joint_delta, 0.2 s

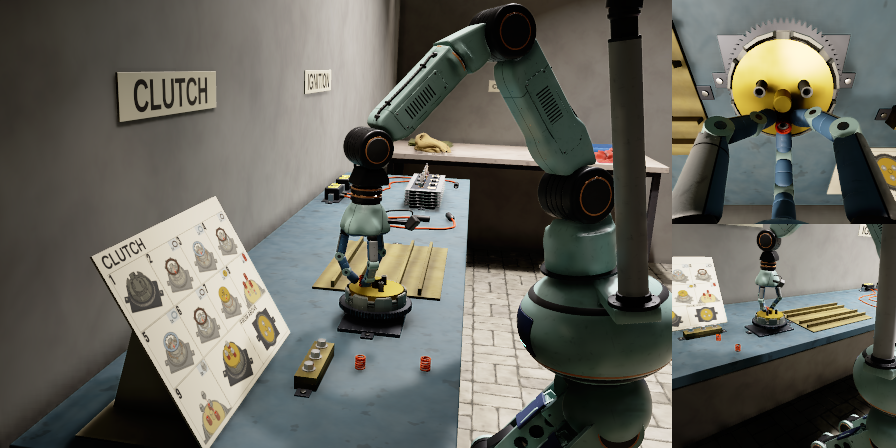R joints -28 19 107 -6 46 -24, 395 215 77, 0 0 -100, 56 83 0, 17, tips 0 -18 146, 15 8 146, -13 8 146. Torso joints 249. Base. Camera 290 1419 476, 13 -96 -24, -99 -14 3

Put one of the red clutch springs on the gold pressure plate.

R500500500500500500515t500494500i506503500m493504500
